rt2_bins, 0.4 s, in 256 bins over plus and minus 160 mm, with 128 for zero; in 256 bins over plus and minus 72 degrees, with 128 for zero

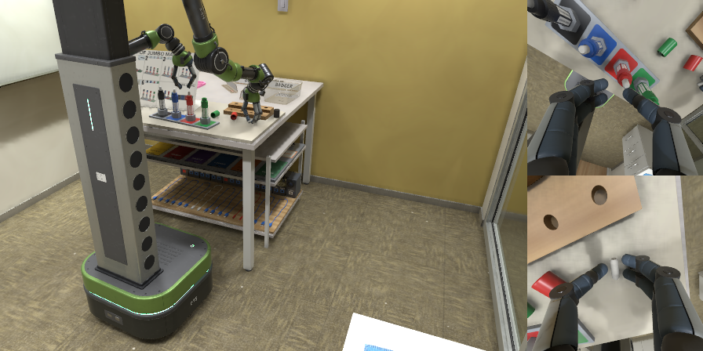R 544 -232 782, 0 0 -100, -23 -97 0, 20, tips 0 -19 146, 12 18 147, -12 18 147. L 392 35 944, 0 0 -100, 57 -82 0, 20, tips 0 20 146, 12 -18 147, -12 -18 147. Base. Camera -1124 -1146 1437, 80 40 -45, 46 -89 2

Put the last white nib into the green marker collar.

0 128 129 128 128 128 128 226 128 132 128 128 124 128 128 123 128 128 130 132 128 128 128 213 128 128 128 128 128 128 128 128 128 128 128 128
